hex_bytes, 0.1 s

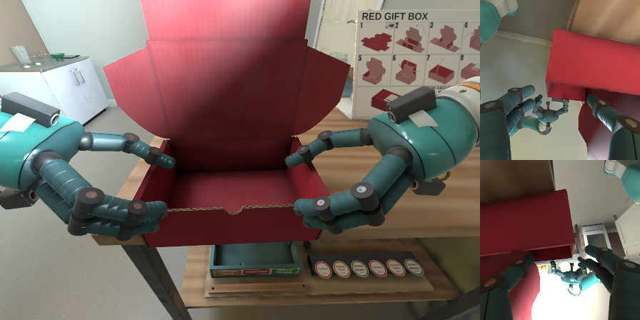R 77 161 170, -83 55 2, -6 -5 -100, 77, tips 0 -49 146, 12 45 146, -12 46 147. L -97 158 162, 83 55 10, -16 6 99, 79, tips 0 50 146, 12 -46 146, -12 -46 146. Base. Head -4 37. Camera 256, 0 60 80, 100 0 0

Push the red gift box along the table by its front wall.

8157BF8668188D67DF64E8008167F280080080080080080081E83C8667FD8DA83163E8007ED800800800800800800800800800800800800
